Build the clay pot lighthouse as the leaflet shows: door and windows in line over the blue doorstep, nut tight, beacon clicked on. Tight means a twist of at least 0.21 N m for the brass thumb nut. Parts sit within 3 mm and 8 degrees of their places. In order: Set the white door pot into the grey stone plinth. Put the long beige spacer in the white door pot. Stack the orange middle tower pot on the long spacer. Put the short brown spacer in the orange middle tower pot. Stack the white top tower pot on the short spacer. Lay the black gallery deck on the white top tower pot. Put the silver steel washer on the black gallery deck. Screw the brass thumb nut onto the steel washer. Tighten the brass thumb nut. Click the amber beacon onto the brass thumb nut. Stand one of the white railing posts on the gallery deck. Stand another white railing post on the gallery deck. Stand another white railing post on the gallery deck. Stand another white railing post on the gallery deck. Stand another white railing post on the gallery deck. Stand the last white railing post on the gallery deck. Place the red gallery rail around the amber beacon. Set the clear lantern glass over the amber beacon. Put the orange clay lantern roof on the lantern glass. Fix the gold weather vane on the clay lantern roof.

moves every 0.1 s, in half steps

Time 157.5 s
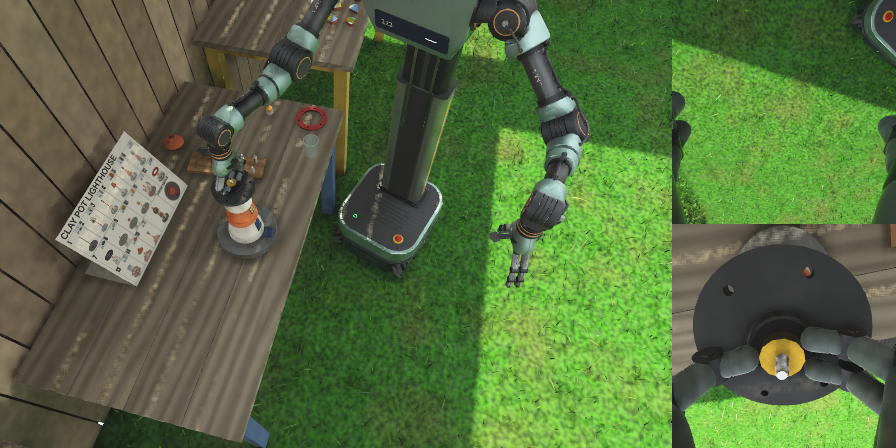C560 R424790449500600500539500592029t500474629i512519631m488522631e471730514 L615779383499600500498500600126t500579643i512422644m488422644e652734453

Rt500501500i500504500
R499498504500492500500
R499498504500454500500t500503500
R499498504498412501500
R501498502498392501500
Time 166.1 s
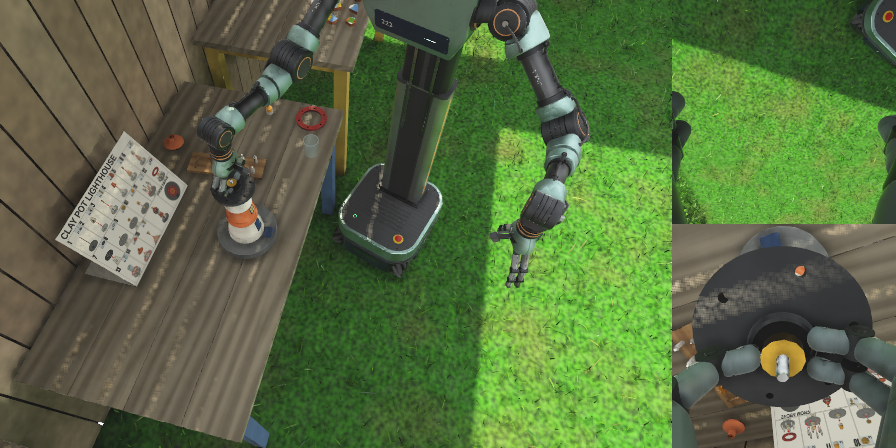C560 R424790448500600500462500407030t500476630i512523631m488523631e471729513 L615779382499600500498500600126t500579643i512422644m488422644e652734452

R501498504500390500500
R499498504500390500500
R499498504500390500500
R499498504500390500500
R501498504500388500500
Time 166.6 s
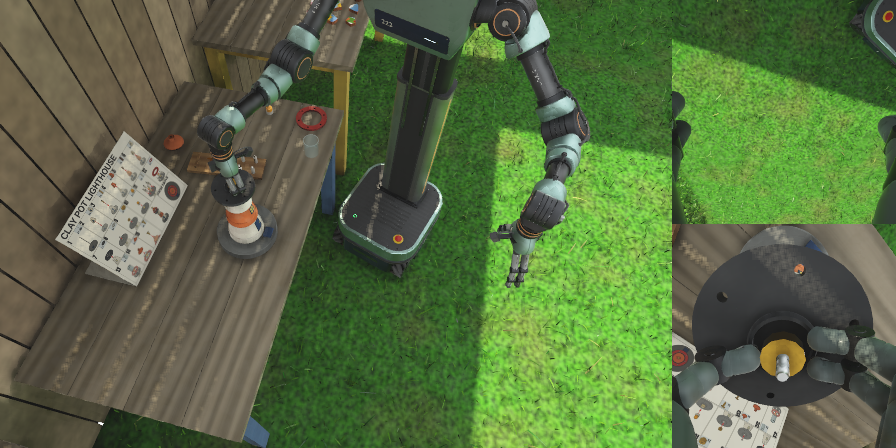C560 R424790448500600500560500420030t500476630i512523631m488523631e471730514 L615779383499600500498500600126t500579643i512422644m488422644e652734452

R501498504500388500500
R501498504500388500500
R501498504500390500500
R501498504500388500500
R501498504500388500500i500495500m500495500
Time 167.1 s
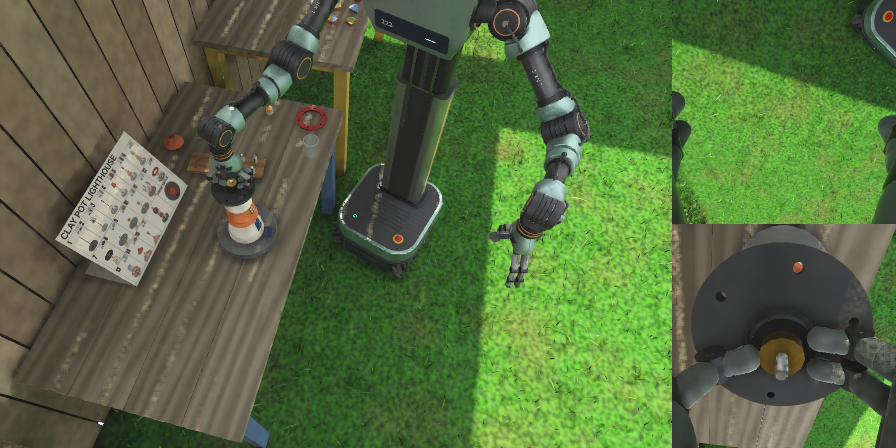C560 R425790449500600500599500512030t500476630i512523631m488523631e471730514 L615779382499600500498500600126t500579643i512422644m488422644e652734452

R499496504500388500500
R499496504500404500500i500495500m500495500
R501498504500480500500i500495500m500495500
R501498504500564500500i500495500m500495500
R501498504500604500500i500497500m500495500
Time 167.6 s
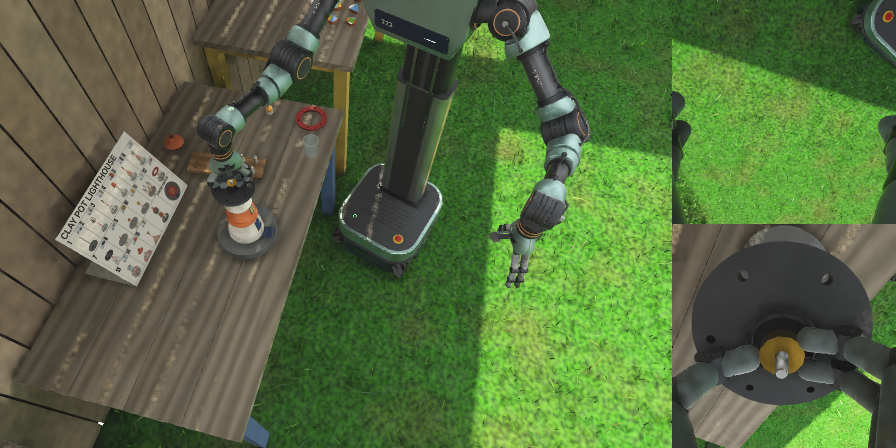C560 R425790449500600500596500528023t500476630i512516631m488516631e471730514 L615779382499600500498500600126t500579643i512422644m488422644e652734452

R501498504500610500500t500502499i500499499m500499499
R499498503500612500500t500508497i500496498m500495497
R499498503500612500500t500513494i500491495m500491495
R499498503500614500500t500517491i500487493m500487493
R499498504500612500500
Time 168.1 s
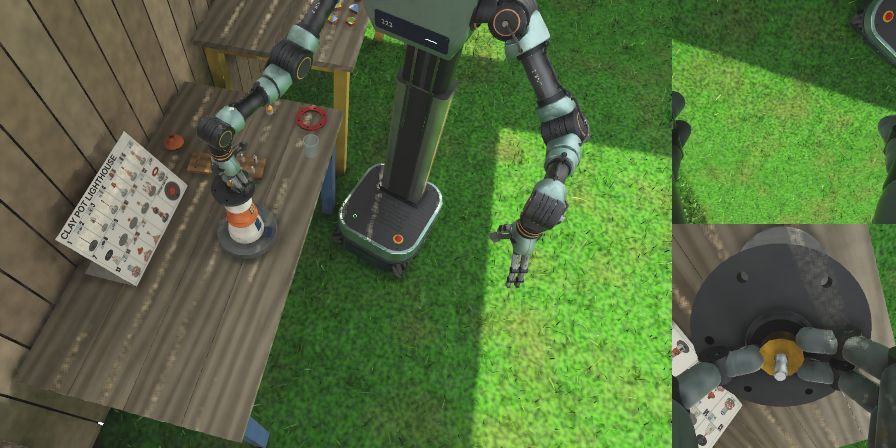C560 R425790448500600500573500431020t500478629i512516631m488516631e471730513 L615779382499600500498500600126t500579643i512422644m488422644e652734452

R499498504500610500500t500517491i500485492m500485492
R499498504500612500500
R499498504501612502500
R500498506501614502500
R502498506500612500500
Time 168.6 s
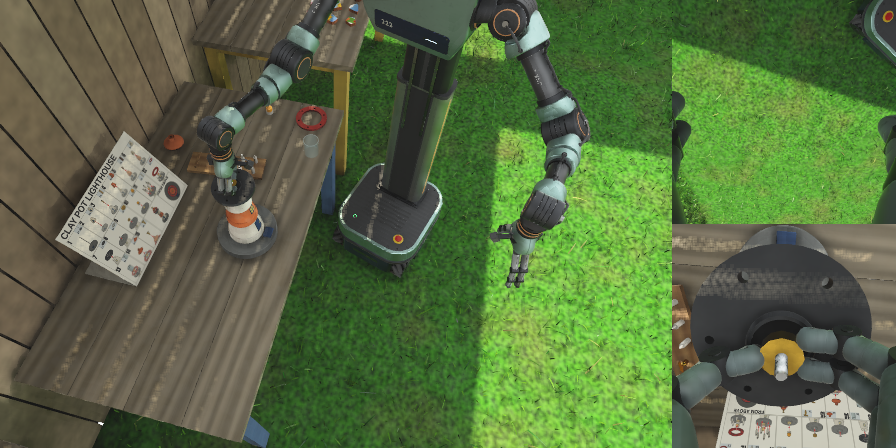C560 R424790448499600500488500401020t500479629i512516631m488516631e471729513 L615779382499600500498500600126t500579643i512422644m488422644e652734453

R502498506500612500500
R502498506500612500500
R502498506500610500500
R502498506499610498500
R502498506499612498500
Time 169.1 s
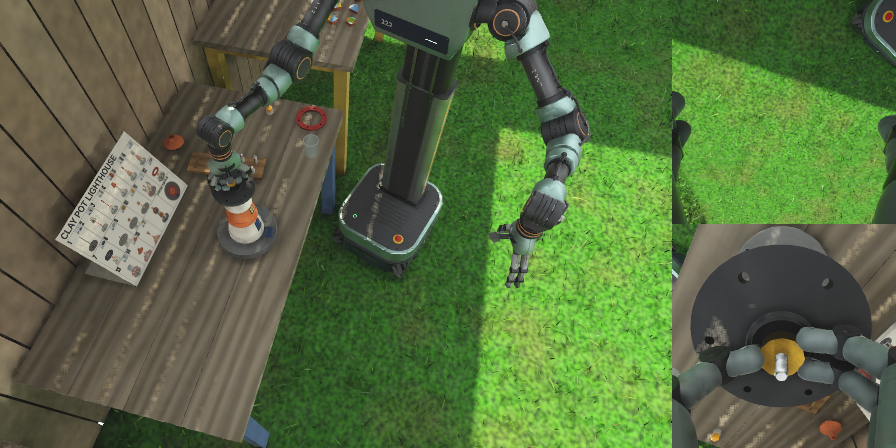C560 R424790448500600500405500470020t500479630i512516631m488516631e471730514 L615779382499600500498500600126t500579643i512422644m488422644e652734453

R504498505501610497500
R504498505502612499500
R504498505500610500500
R504498505497612499500
R504496505499612498500
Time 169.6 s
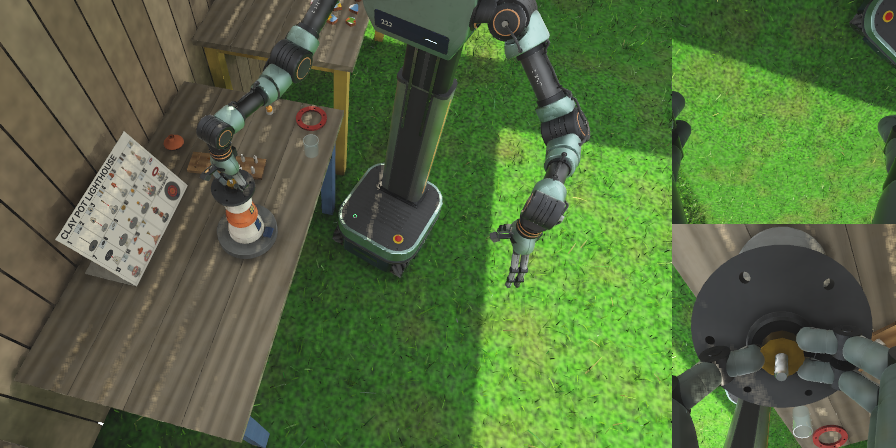C560 R424790449500600500426500567020t500479630i512516631m488516631e471730514 L615779382499600500498500600126t500579643i512422644m488422644e652734453

R503496503499610498500t500512494i500488494m500488494
R503496503500612500500t500504498i500496498m500496498
R503496503498610501500t500499500i500501500m500501500
R503496503497610499500t500498500i500502500m500502500
R503498503499604498500t500497500i500504500m500504500
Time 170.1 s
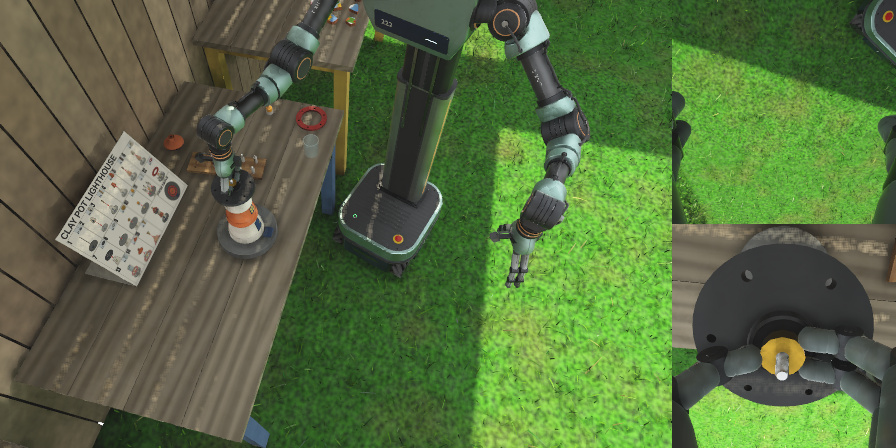C560 R424790449500600500510500599023t500477630i512517631m488517632e471730514 L615779382499600500498500600126t500579643i512422644m488422644e652734453

R501498504500566500500t500496500i500505500m500505500
Rt500496500i500506499m500506499
R499498504500504500500t500499499i500504499m500504499
Rt500502499i500502499
Rt500502500
hold
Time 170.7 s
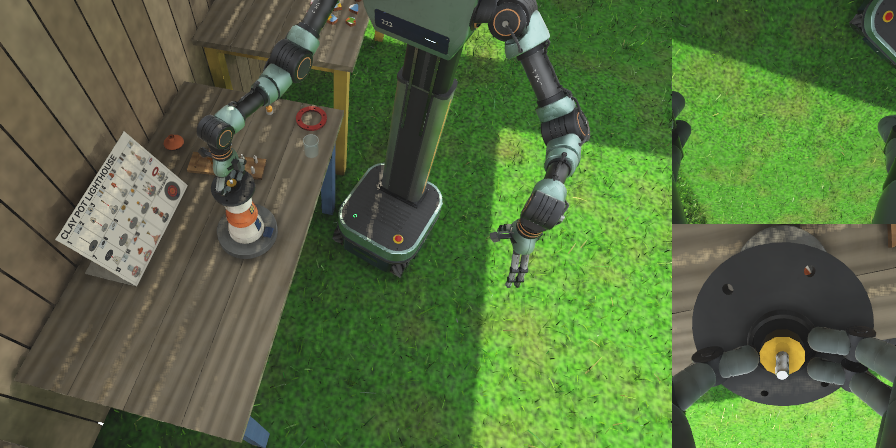C560 R424790449500600500539500592031t500475629i512523630m488523631e471730514 L615779382499600500498500600126t500579643i512422644m488422644e652734452

R501498504
R501498504500476500500t500501500
R501498504500430500500
R499498503498398501500
R499498503500392500500
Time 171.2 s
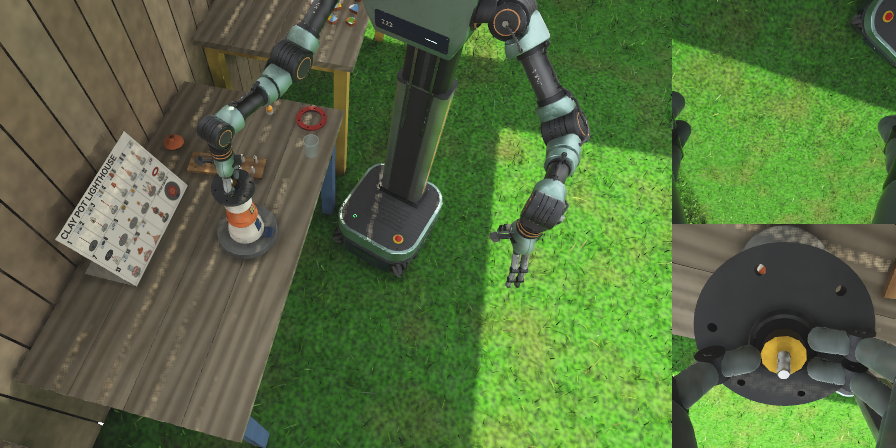C560 R424790449500600500484500599030t500476629i512523630m488523631e471730514 L615779382499600500498500600126t500579643i512422644m488422644e652734452

R499498504500390500500
R499496504500390500500
R499498504500390500500
R499498503500388500500
R501498502499388498500
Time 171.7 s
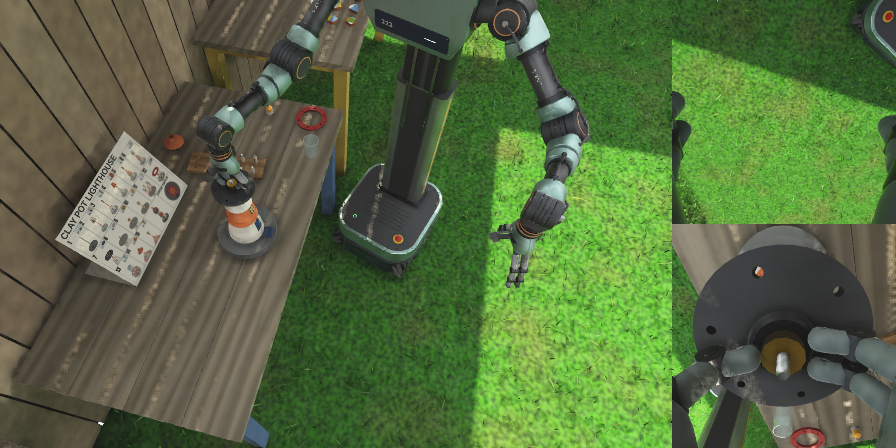C560 R424790449500600501407500537030t500476629i512523630m488523631e471729513 L615779382499600500498500600126t500579643i512422644m488422644e652734452

R501498504499388498500
R499498504498388501500
R499498504498390501500
R501498504500388500500
R501498504500390500500
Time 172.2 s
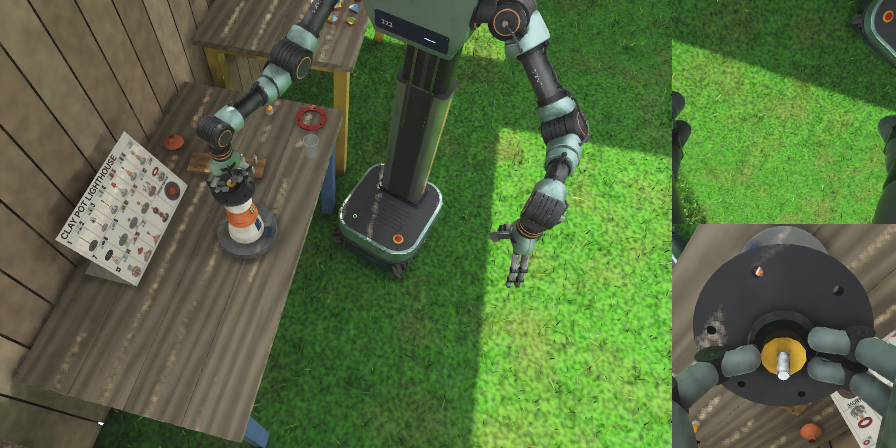C560 R424790449500600500420500439030t500476629i512523630m488523631e471729513 L615779383499600500498500600126t500579643i512422644m488422644e652734452

R501498502500388500500
R501498502500388500500
R501498504500390500500
R501498504500386500500
R501498504500390500500
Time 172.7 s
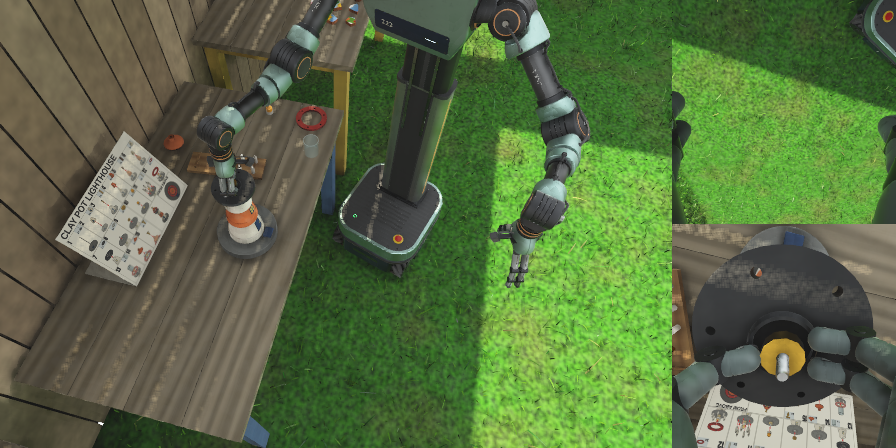C560 R424790448500600500503500400030t500476629i512523630m488523631e471729513 L615779382499600500498500600126t500579643i512422644m488422644e652734452

R501498504500390500500
R501498504500390500500
R501498504500388500500
R501498504500390500500
R502498506500386500500
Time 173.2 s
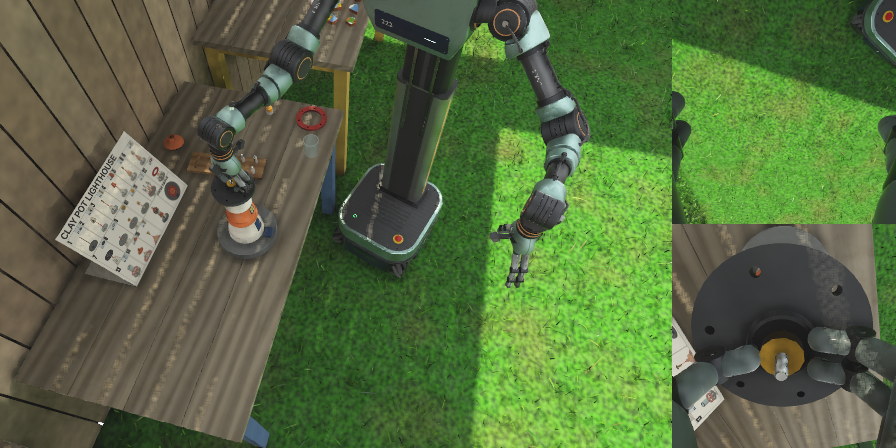C560 R425790448500600500592501461031t500476630i512523630m488523631e471730514 L615779382499600500498500600126t500579643i512422644m488422644e652734452

R499498504500390500500
R499498504500390500500
R499496504500388500500i500495500m500495500
R501498504500388500500
R501498504500414500500m500495500
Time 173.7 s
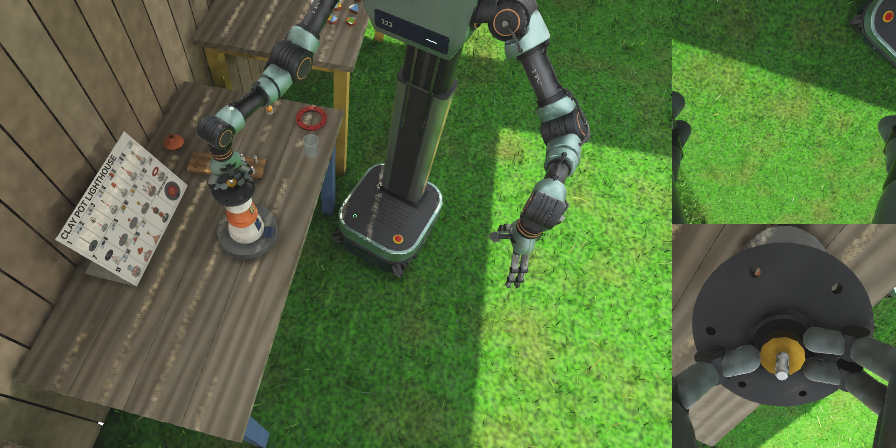C560 R425790449500600500582500558027t500476629i512520630m488520631e471730514 L615779382499600500498500600126t500579643i512422644m488422644e652734452

R501498504500456500500i500495500m500495500
Rt500499500i500495500m500495500
Rm500495500
Ri500501500m500495500
R499498503500526500500t500504499i500498499m500498499
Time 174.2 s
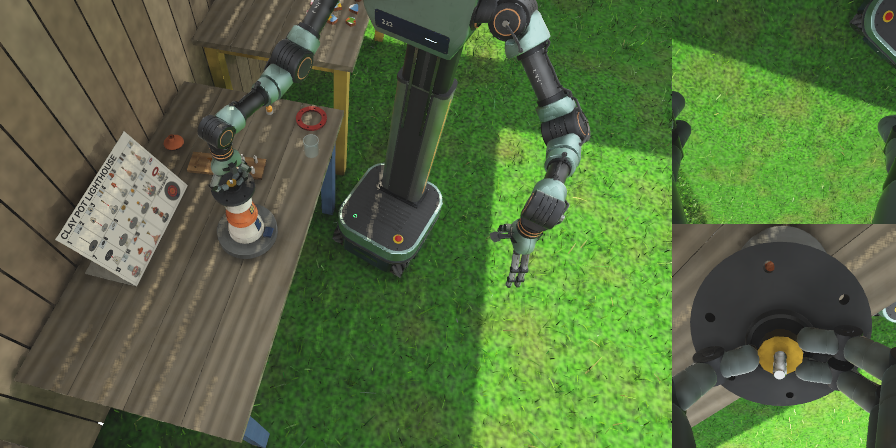C560 R425790449500600500577500564024t500475629i512517631m488515631e471730514 L615779383499600500498500600126t500579643i512422644m488422644e652734452

R499498503500570500500t500511496i500493496m500494496
R499498503500598500500t500516492i500488494m500490493
R499498503498610501500t500511495i500491496m500491495
R499498504498612501500t500512494i500489495m500489494
R499496504500610500500t500514493i500488494m500488493
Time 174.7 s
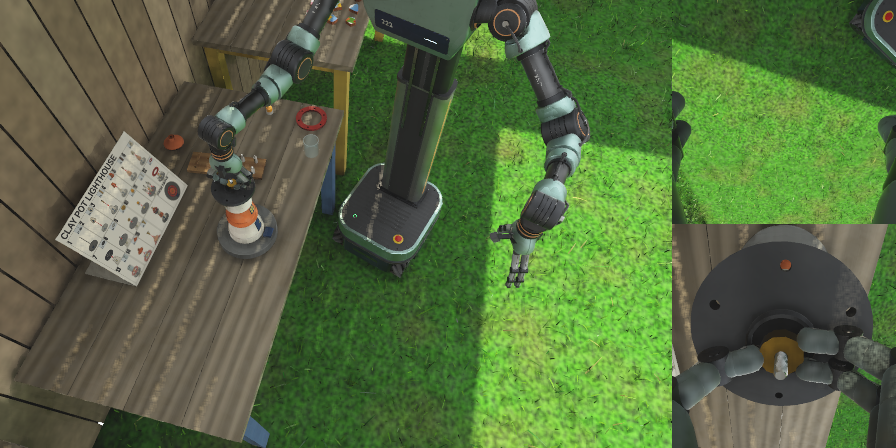C560 R425790448500600500597500477021t500478629i512516630m488515631e471730514 L615779382499600500498500600126t500579643i512422644m488422644e652734452

R499498504500610500500t500515492i500487494m500487493
R499498504500612500500i500487493m500487492
R499496504500614500500
R499496504500612500500
R500496506498610501500
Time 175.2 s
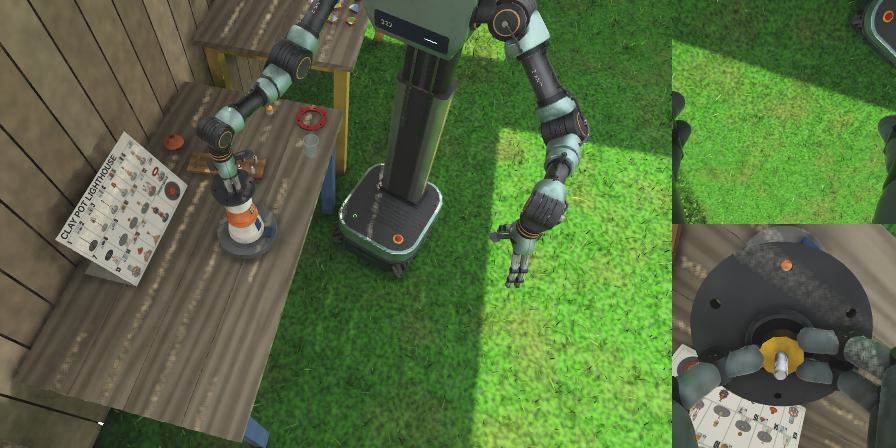C560 R424790448500600501529501404020t500478629i512517630m488515631e471729513 L615779382499600500498500600126t500579643i512422644m488422644e652734453

R502496506498614501500
R502496506500612500500
R502496506500612500500
R502496506500612500500
R502496506500612500500
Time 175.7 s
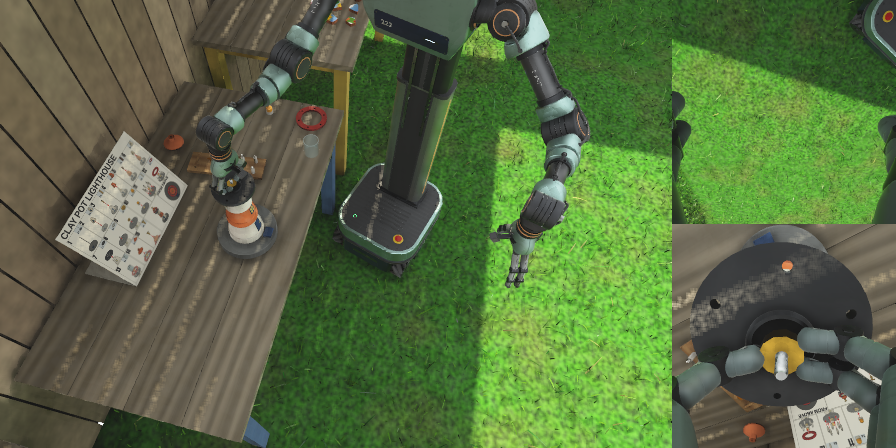C560 R424790448500600500441500420020t500478629i512517630m488515631e471729513 L615779382499600500498500600126t500579643i512422644m488422644e652734453

R501496504500614500500
R503496503500612500500
R503496503498610501500
R503496503498610501500
R503496503500610500500
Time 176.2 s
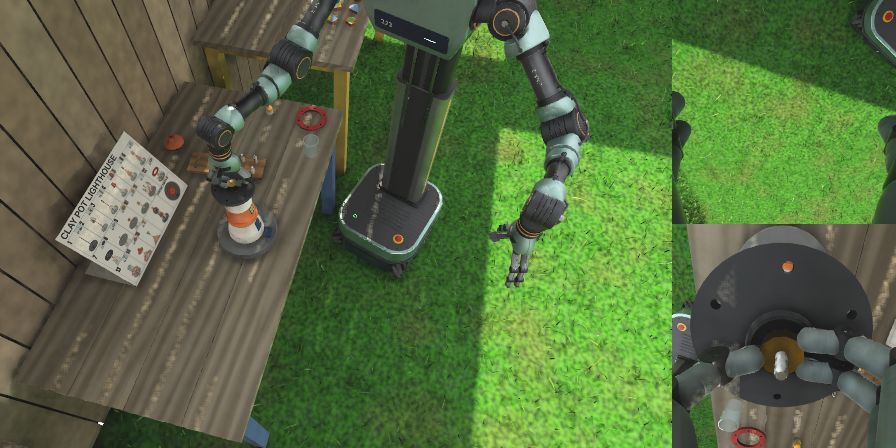C560 R424790449500600500402500521020t500478629i512517630m488515631e471730514 L615779383499600500498500600126t500579643i512422644m488422644e652734453

R503496503500612500500
R503496503500614500500
R503496501500610500500
R501496502500612500500
R501496502498610501500
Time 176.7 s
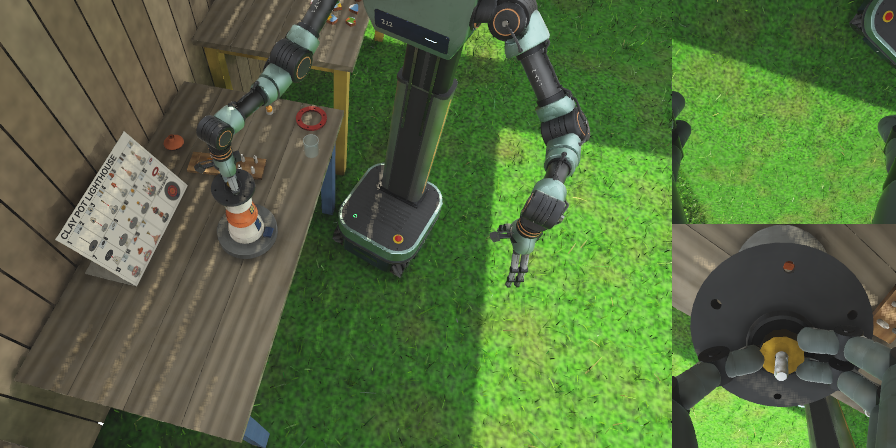C560 R424790449500600501469500595020t500478629i512517630m488515631e471729514 L615779383499600500498500600126t500579643i512422644m488422644e652734452

R501496502498612501500
R501496502500612500500
R501496502500586500500
R501496502500542500500
hold
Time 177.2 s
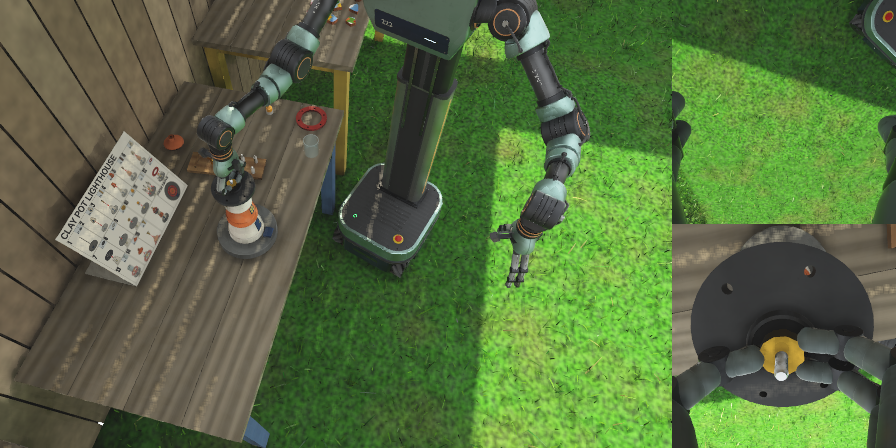C560 R425790449500600501539499592020t500478629i512517630m488515631e471730514 L615779382499600500498500600126t500579643i512422644m488422644e652734452

hold
Rt500511494i500490495m500490494
Rt500504498i500496498m500496498
Rt500499500i500501500m500501500
Rt500498500i500502500m500502500
Rt500496500i500503500m500504500
Rt500495500i500504500m500504500
Rt500497500
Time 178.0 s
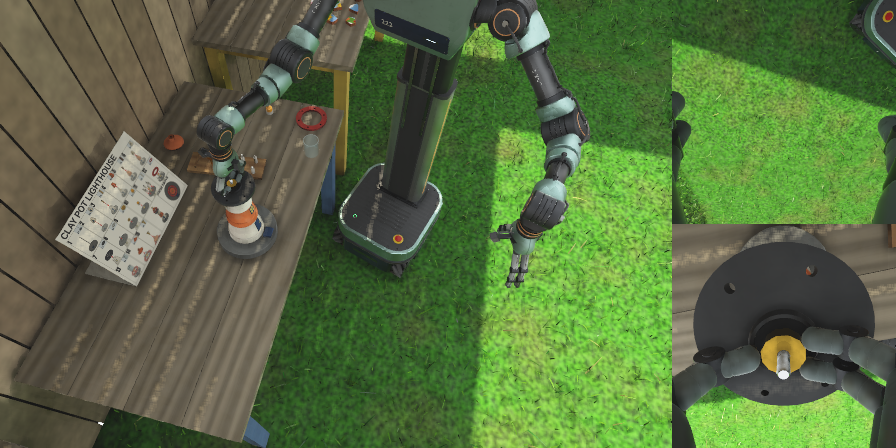C560 R424790449500600500539500592028t500475629i512520631m488519631e471730514 L615779382499600500498500600126t500579643i512422644m488422644e652734452

Rt500499500i500503500m500504500
Rt500502500
Rm500503499
R499498504498492501500
R499498504498454501500
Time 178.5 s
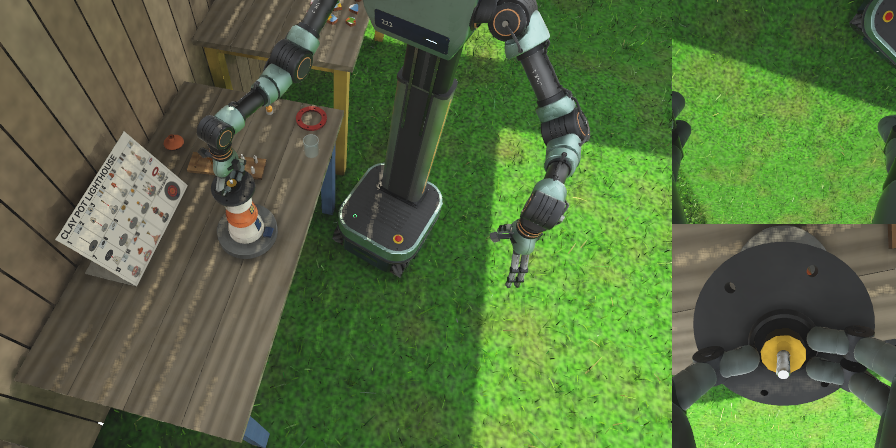C560 R424790449500600500538500593031t500475629i512523631m488523631e471730514 L615779382499600500498500600126t500579643i512422644m488422644e652734452

R499498504500414500500
R499498504500396500500
R499498504500394500500
R499498504500392500500
R499496503500392500500
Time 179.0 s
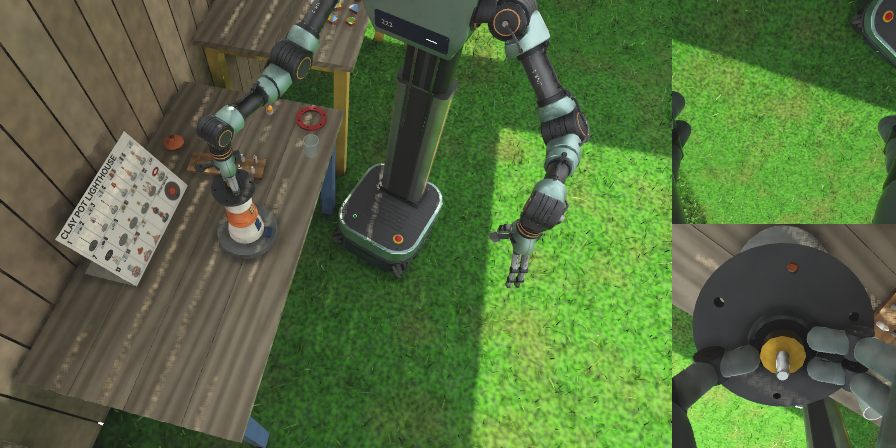C560 R424790449500600500449500586031t500475629i512523631m488523630e471730514 L615779382499600500498500600126t500579643i512422644m488422644e652734452

R499498503500392500500
R501498502500394500500
R501498504500392500500
R501498504500392500500
R501498504500392500500
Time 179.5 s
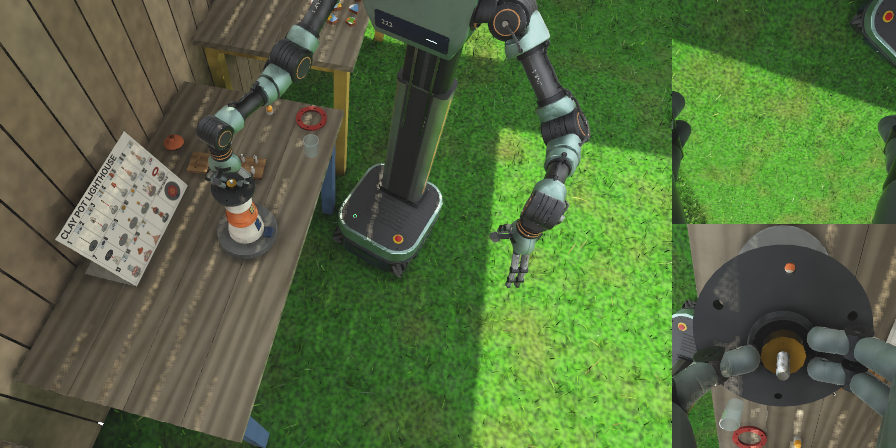C560 R424790449500600501400500501031t500475629i512523631m488523630e471729513 L615779382499600500498500600126t500579643i512422644m488422644e652734452

R501498502500392500500
R501498502499390498500
R501498504499390498500
R499498504500392500500
R499498504500392500500t500505500i500495499m500496500
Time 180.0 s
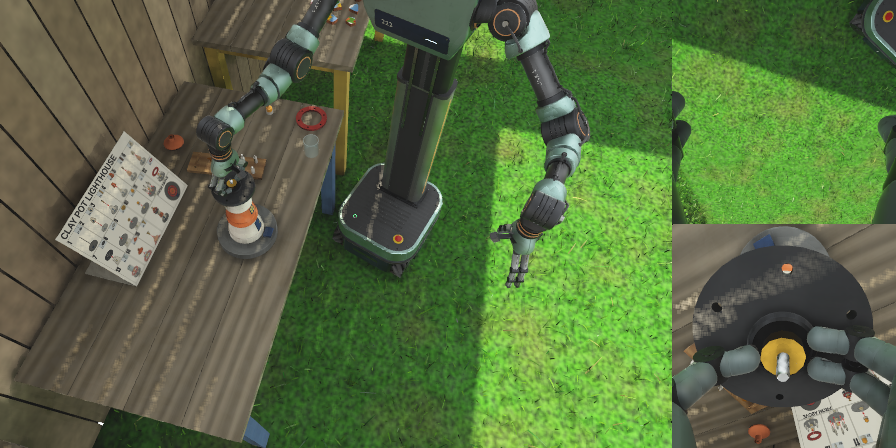C560 R424790448500600501446500416031t500475629i512523631m488523630e471729513 L615779382499600500498500600126t500579643i512422644m488422644e652734452

R501498504500392500500i500495500m500495500
R501498504500400500500t500505500i500495500
R501498504498434501500t500499500i500495500m500495500
Rt500498500i500495500m500495500
R498498501500496500500i500495500m500501500
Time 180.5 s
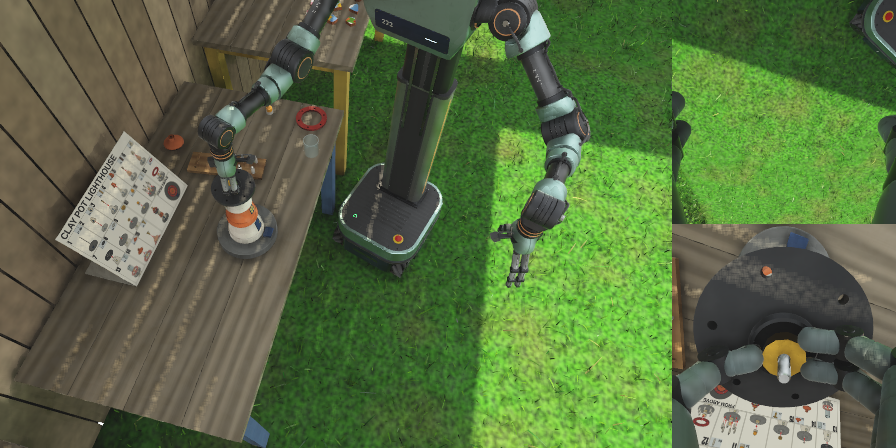C560 R425790449499600500513500401023t500478630i512517631m488518631e471730514 L615779383499600500498500600126t500579643i512422644m488422644e652734452

Rt500504498i500498499m500498499
Rt500511495i500495497m500494497
R498498505500508500500t500517491i500491494m500489494
R498498505500546500500t500517491i500489493m500488494
R497496503500586500500t500517491i500487493m500487493
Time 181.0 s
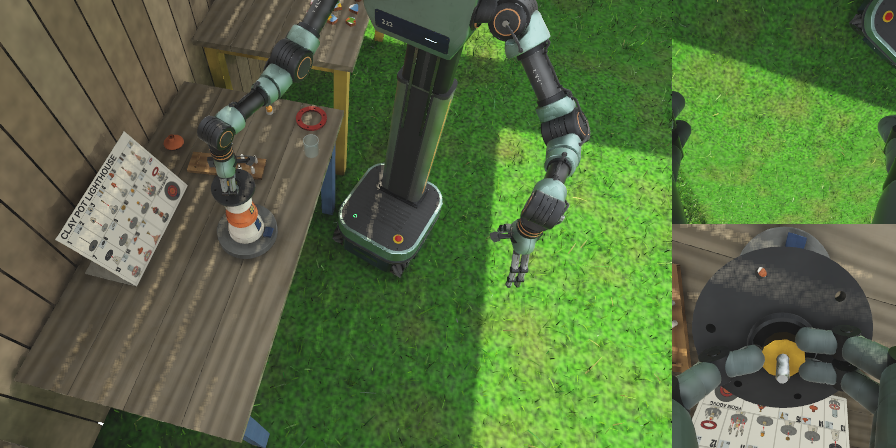C560 R425790448500600500500500400021t500479629i512516631m488517630e471729513 L615779383499600500498500600126t500579643i512422644m488422644e652734452

R497496503500608500500
R498498505498610501500
R498498505498610501500
R498498505500608500500
R499498504500500500500
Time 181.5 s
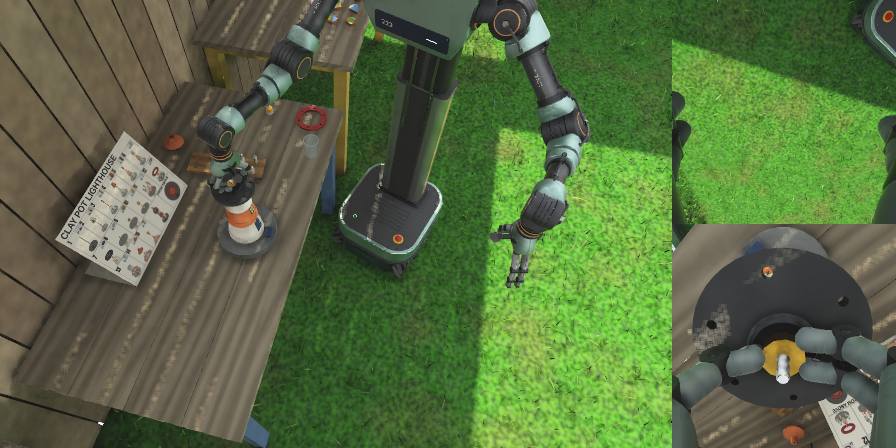C560 R424790448500600500416500446020t500479629i512515631m488517630e471729513 L615779382499600500498500600126t500579643i512422644m488422644e652734452

hold
hold
hold
hold
R499498504500500500500
R499498504500516500500
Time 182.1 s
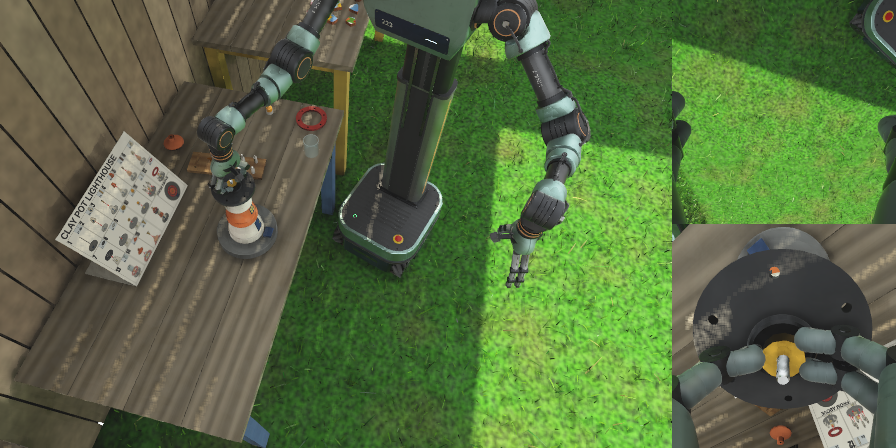C560 R425790448500600500427500432020t500479630i512515631m488518630e471729513 L615779382499600500498500600126t500579643i512422644m488422644e652734452

R498498505498534501500
R498498505498542501500
R498498507500540500500
R498498507500526500500
hold
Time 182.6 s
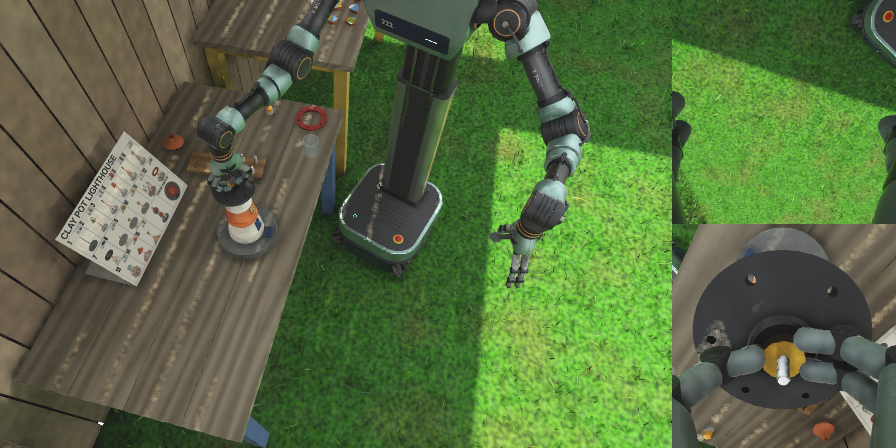C560 R424790448499600500410499457020t500479629i512514631m488518630e471729513 L615780382499600500498500600126t500579643i512422644m488422644e652734453

hold
R498498507500524500500
R498498507500548500500
R498498507500558500500
R499498509499556498500t500516491m500485492
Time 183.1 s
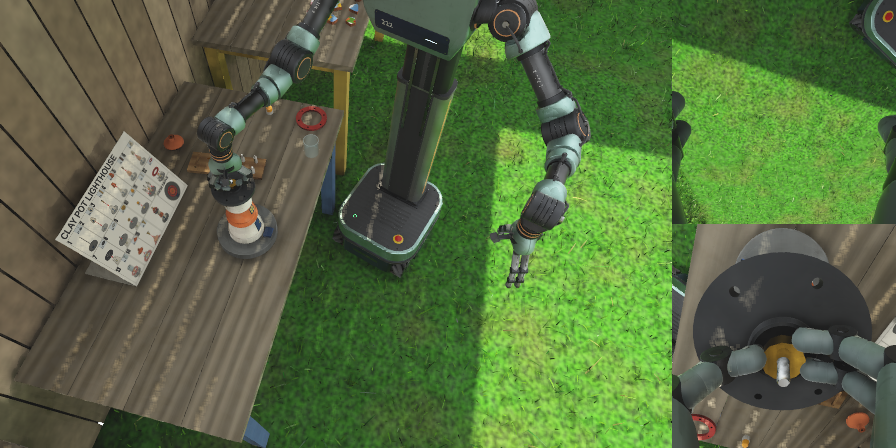C560 R424790448499600500401499484019t500480629i512513630m488518630e471729513 L615780382499600500498500600126t500579643i512422644m488422644e652734453

R499498509499536498500
hold
hold
R500496506500500500500
hold
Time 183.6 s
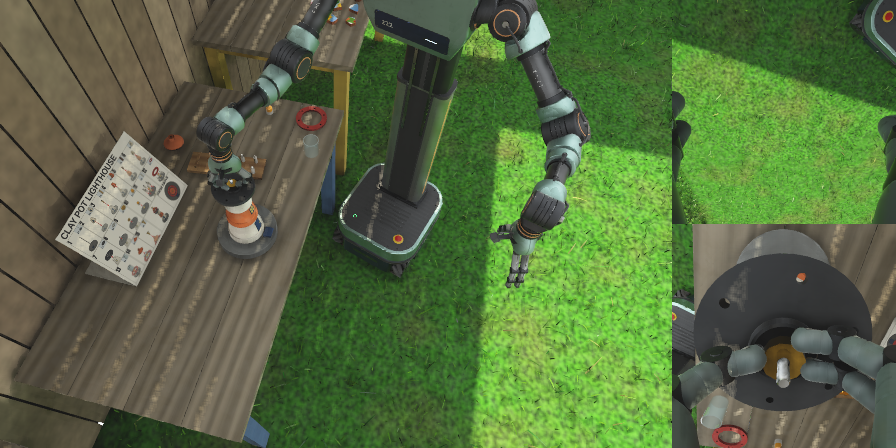C560 R424790447500600500400500498019t500480629i512513630m488518630e471729513 L615780382499600500498500600126t500579643i512422644m488422644e653734453

hold
hold
R499498504
hold
hold
hold
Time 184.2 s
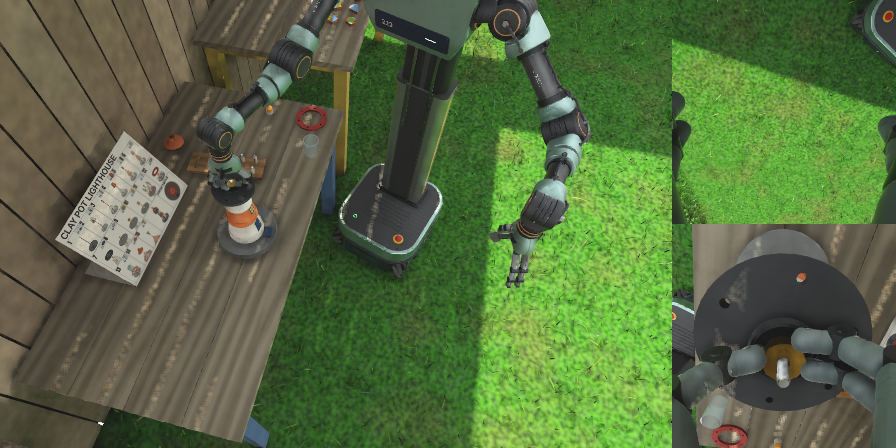C560 R424790447499600500400499499019t500480629i512513630m488518630e471728513 L615779382499600500498500600126t500579643i512422644m488422644e652734453

Rt500515492i500491494m500485493
Rt500507497i500495497m500492497
Rt500499500i500501500m500499500
Rt500498500i500502500m500501500
Rt500497500i500503500m500503500
R501498504t500497500i500505500m500504500
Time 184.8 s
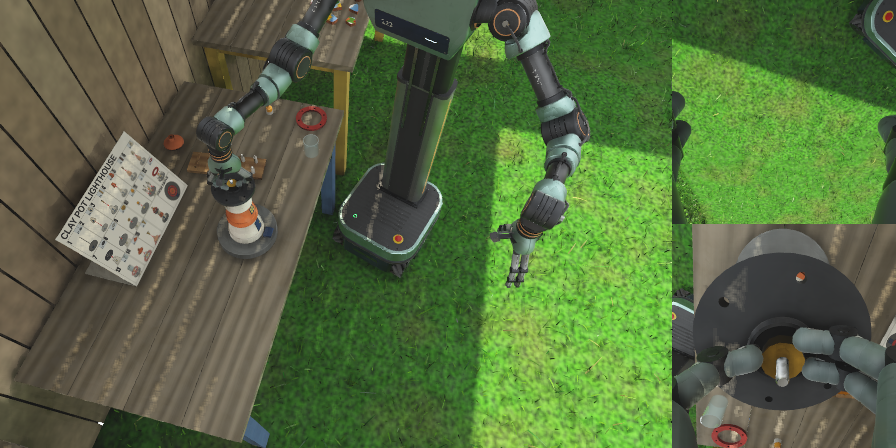C560 R424790448500600500400500498023t500477630i512514630m488520631e471728513 L615779383499600500498500600126t500579643i512422644m488422644e652734453

Rt500495500i500510500m500507500
Rt500496500m500504500
Rt500499500
hold
hold
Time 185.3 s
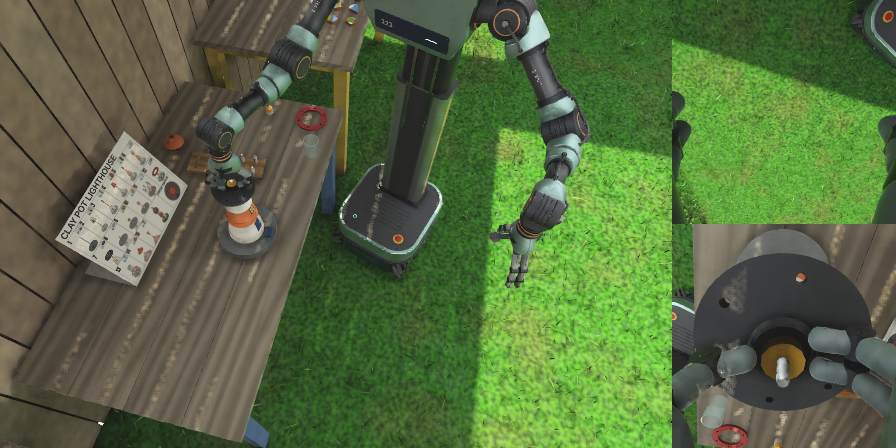C560 R424790448500600500400500499034t500473630i512524630m488525631e471728513 L615779382499600500498500600126t500579643i512422644m488422644e652734452

R500488506t500501500
R501474508500502500500
R501460508
R500454506
R499458504
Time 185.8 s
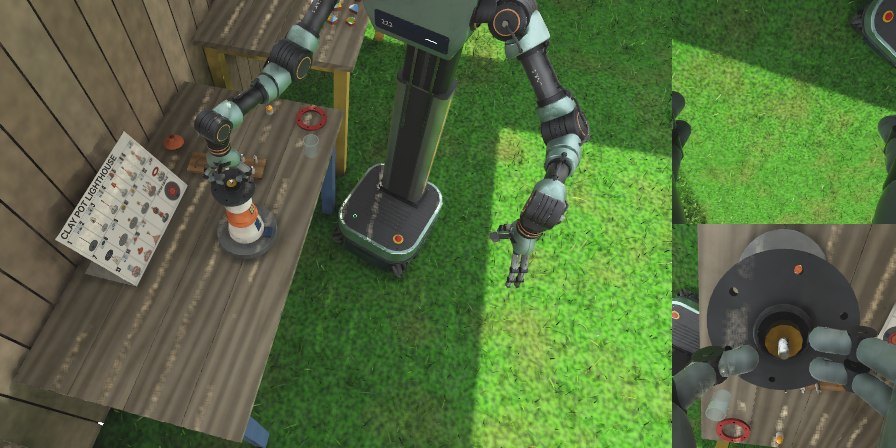C560 R424784448500600500400500500033t500474630i512524631m488525631e471729513 L615779382499600500498500600126t500579643i512422644m488422644e652734452

R499470504
R499482504
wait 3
R501498504
Ri500501501
Rt500493507i500507507m500507507
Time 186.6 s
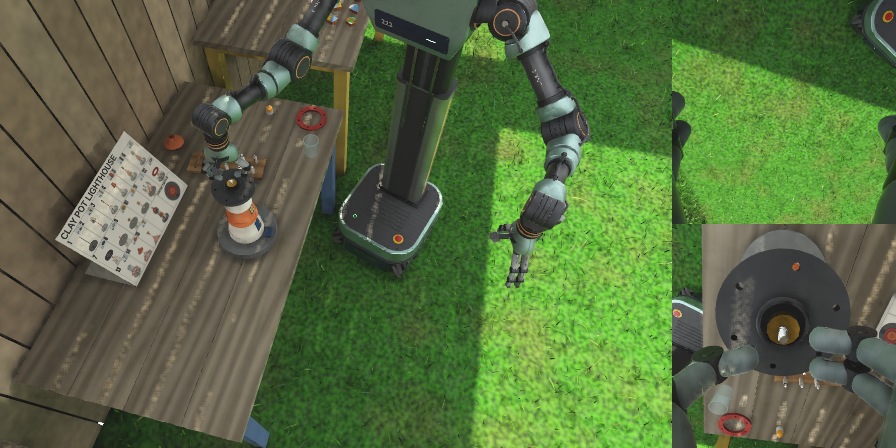C560 R424779448500600500400500500033t500474630i512524631m488525631e471729513 L615779382499600500498500600126t500579643i512422644m488422644e652734452

Rt500479515i500523515m500522515
Rt500461516i500534516m500534516
Rt500460509i500537509m500537509
Rt500474503i500525503m500525503
Rt500486499i500514500m500514500
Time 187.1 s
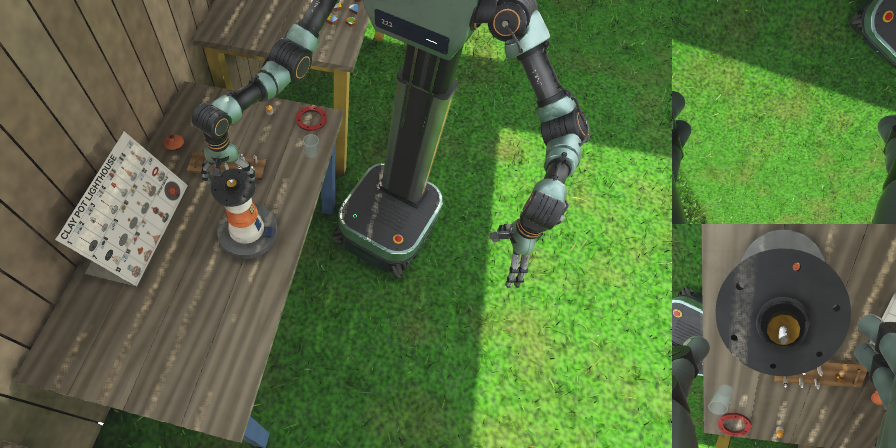C560 R424779448500600500400500500111t500434647i512562648m488562648e471729513 L615779382499600500498500600126t500579643i512422644m488422644e652734452

Rt500494499i500508499m500508499
hold
R501500508t500504499i500496499m500496499
R498504524500496500500t500512500i500489500m500489500
R497508544500494500500i500489500m500489500
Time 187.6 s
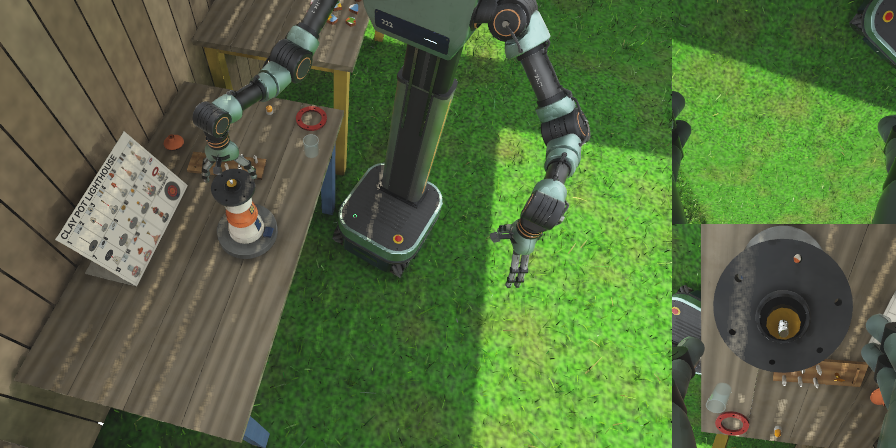C560 R424779450500600500400500498120t500430646i512567647m488568647e471731515 L615779382499600500498500600126t500579643i512422644m488422644e652734452

R495514568500492500500t500510499i500490499m500489499
R493520587500488500500t500507499i500490499m500489499
R493524598500486500500t500506500i500489500m500489500
R494526602499484498500t500506500i500488500m500488500
R495528604499482498500t500506500i500488500m500487500
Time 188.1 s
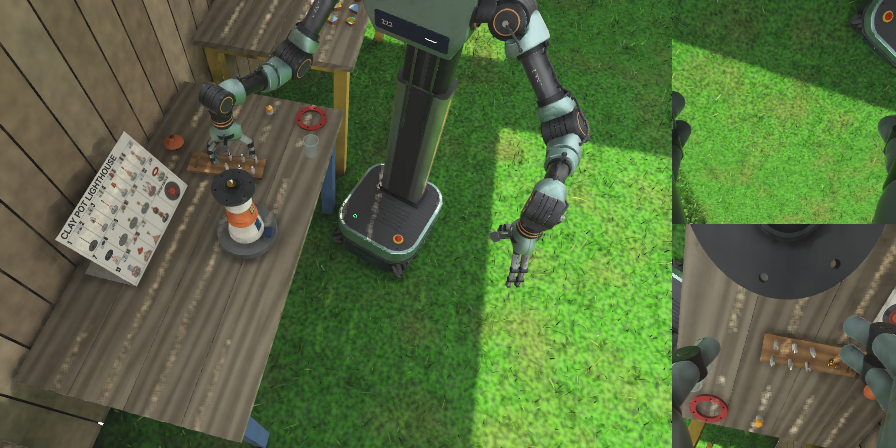C560 R423785472499600499401499487091t500443646i512551647m488551647e470746534 L615779383499600500498500600126t500579643i512422644m488422644e652734452

R497530603502482499500t500508500i500488500m500488500
R498532601502482499500t500508500i500488500m500488500
R500534600500482500500t500509500i500488500m500488500
R501536597500482500500t500509500i500488500m500488500
R503538597501482497500t500509500i500489500m500490500
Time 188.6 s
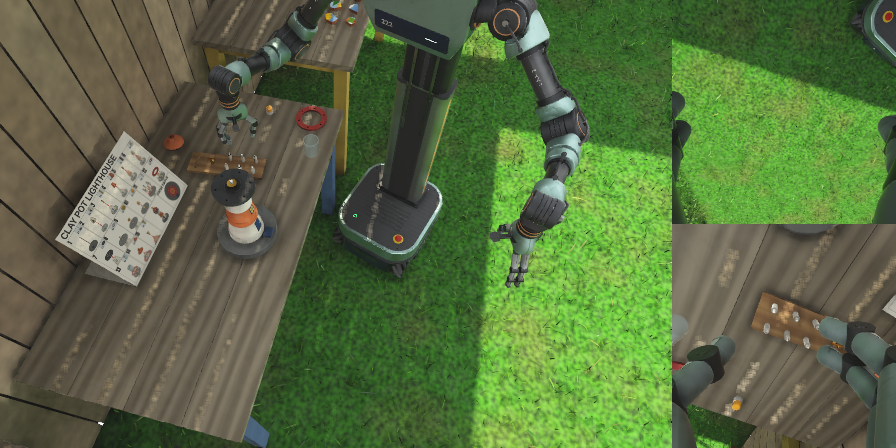C560 R423794499499600500405499470061t500455646i512533647m488533647e468754564 L615779383499600500498500600126t500579643i512422644m488422644e652734452

R506542600501480497500t500509500i500495500m500495500
R507544597500480500500t500512500i500496500m500496500
R508546595500482500500t500512500m500498500
R510548594500482500500t500503499i500496499m500497499
R512548593499482498500t500510498i500490498m500490498
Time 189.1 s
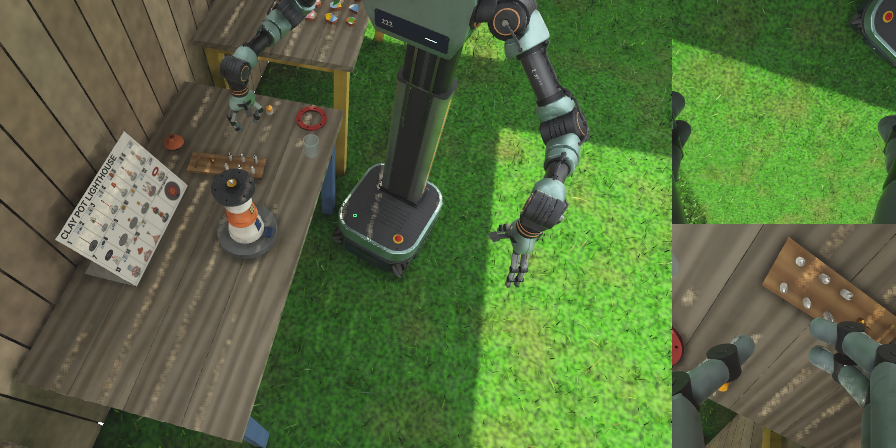C560 R426808527499600500413499451039t500469645i512526646m488525646e466747594 L615779383499600500498500600126t500579643i512422644m488422644e652734452

R512548593499482498500t500503500i500498500m500498500
R512548593500482500500t500511498i500494499m500494499
R512548593500482500500t500500501i500505501m500505501
R512546591500484500500
R512548593500484500500t500496501
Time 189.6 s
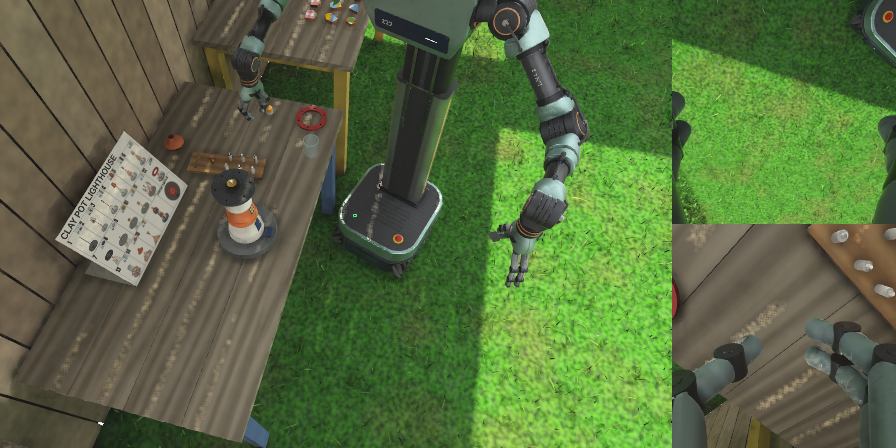C560 R430820550499600500421500439031t500475645i512524646m488523646e465731615 L615779383499600500498500600126t500579643i512422644m488422644e652734452

R512546593500482500500
R513542595500482500500
R513540595499484498500
R511542596499484498500
R510540592500484500500
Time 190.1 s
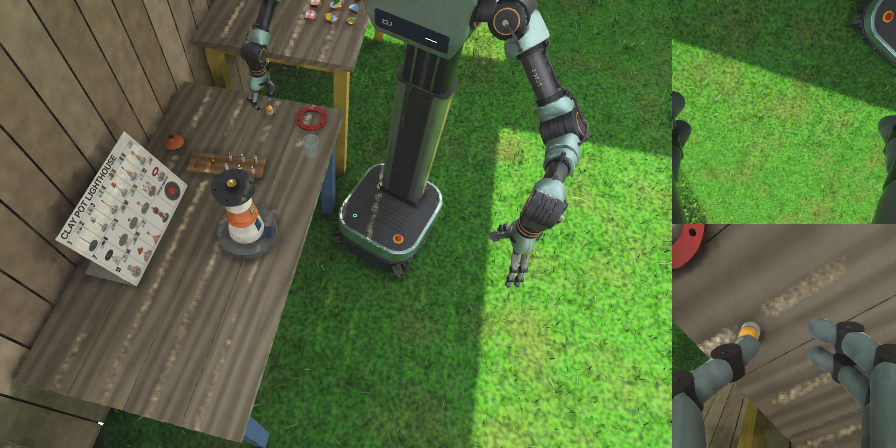C560 R433834578500600500433500426036t500473645i512526647m488526646e465719624 L615779383499600500498500600126t500579643i512422644m488422644e652734452

R509538584500484500500
R509538571500486500500
R506532551500488500500
R504524528500490500500
R503518514500494500500
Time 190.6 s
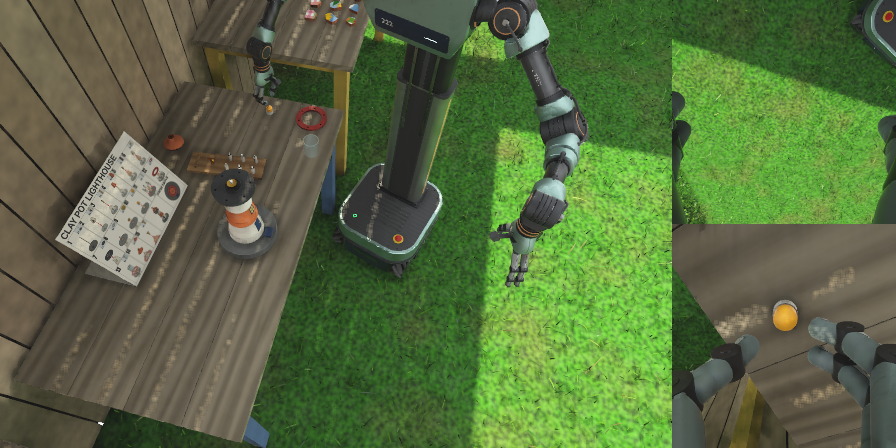C560 R435842591500600500441500419036t500473645i512526647m488526646e470722627 L615779383499600500498500600126t500579643i512422644m488422644e652734452

R502510506
hold
hold
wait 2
R501498502500498500500
R502498499
